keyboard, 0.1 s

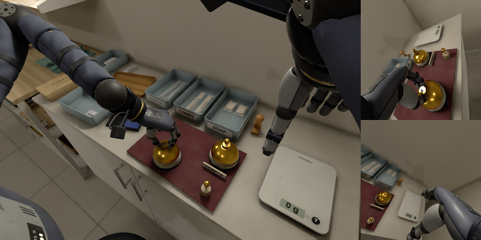R 148 203 185, 0 100 0, 71 0 70, 96, tips 15 -12 123, 21 106 124, 4 106 125, -13 107 122, -28 104 102. L -73 461 350, -1 100 0, -99 -1 -13, 17, tips 15 -31 124, 24 -62 125, 6 -63 125, -10 -42 56, -22 -42 51. Camera 1409, -4 72 70, 100 5 0

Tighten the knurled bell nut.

L> e7 x15
